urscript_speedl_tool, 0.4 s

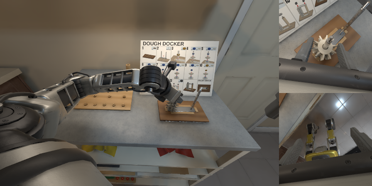R 259 123 74, 0 100 0, 82 0 -57, 110. L 155 311 348, 59 70 40, 56 0 -83, 55. Base. Head 35 40. Camera 412, 0 64 77, 100 0 0

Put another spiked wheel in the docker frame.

speedl(in_tool([0.000, 0.000, 0.000, 0.00, 0.00, 0.00]), a=5) # right
rq_move(0) # right
speedl(in_tool([-0.002, -0.001, -0.001, 0.01, -0.01, 0.01]), a=5) # left
rq_move(104) # left
set_base([0.000, 0.000, 0.000])
set_head([0.00, 0.00])
